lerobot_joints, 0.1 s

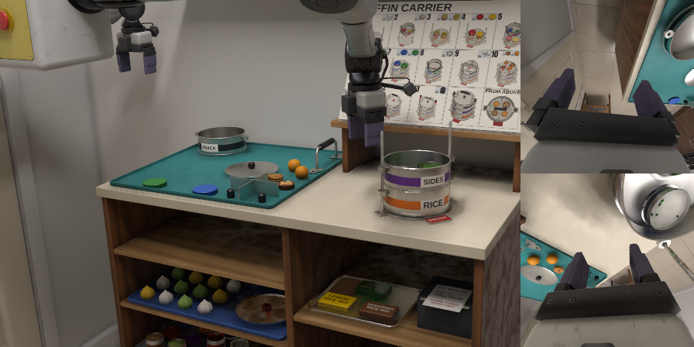R joints 89 71 -121 94 87 -58 58, 455 -495 145, 1 0 -100, -56 -83 0, 65. L joints 53 43 -50 92 64 -103 37, 559 300 238, 0 0 -100, 0 -100 0, 94. Torso joints 491. Base. Camera -860 -1215 532, 76 58 -29, 60 -80 -5
{"right_j1.pos": 89.1, "right_j2.pos": 70.6, "right_j3.pos": -121.0, "right_j4.pos": 93.8, "right_j5.pos": 86.9, "right_j6.pos": -58.0, "right_j7.pos": 58.1, "right_grip.pos": 69, "left_j1.pos": 53.3, "left_j2.pos": 42.5, "left_j3.pos": -49.7, "left_j4.pos": 92.0, "left_j5.pos": 63.7, "left_j6.pos": -103.1, "left_j7.pos": 37.0, "left_grip.pos": 100, "t1.pos": 491.3, "forward.pos": 0.0, "left.pos": 0.0, "turn_left.pos": 0.0}

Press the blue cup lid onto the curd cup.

{"right_j1.pos": 88.4, "right_j2.pos": 68.9, "right_j3.pos": -120.6, "right_j4.pos": 100.7, "right_j5.pos": 82.8, "right_j6.pos": -58.6, "right_j7.pos": 65.9, "right_grip.pos": 77, "left_j1.pos": 53.4, "left_j2.pos": 42.5, "left_j3.pos": -49.7, "left_j4.pos": 92.0, "left_j5.pos": 63.7, "left_j6.pos": -103.1, "left_j7.pos": 37.0, "left_grip.pos": 100, "t1.pos": 491.2, "forward.pos": -0.1, "left.pos": 0.0, "turn_left.pos": 0.0}
